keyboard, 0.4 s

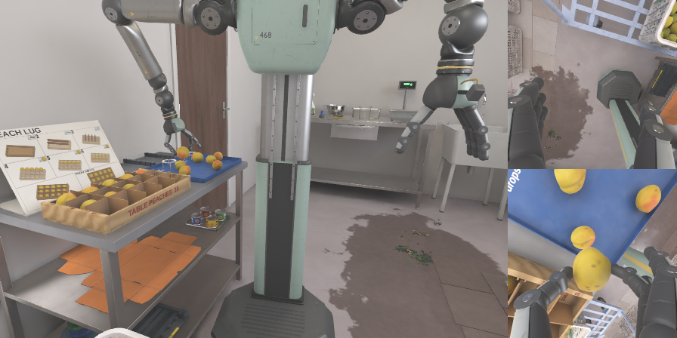R -319 280 1295, 25 96 10, 91 -27 31, 49, tips 0 -35 145, 23 77 145, 0 32 146, -23 78 145. L 393 118 605, 0 100 0, -98 0 18, 126, tips 0 76 145, 23 -74 147, 0 -74 147, -23 -74 147. Base. Camera 421, 1 27 96, 100 -2 0

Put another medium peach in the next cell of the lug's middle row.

R> a48 s80 q3 l1 x15
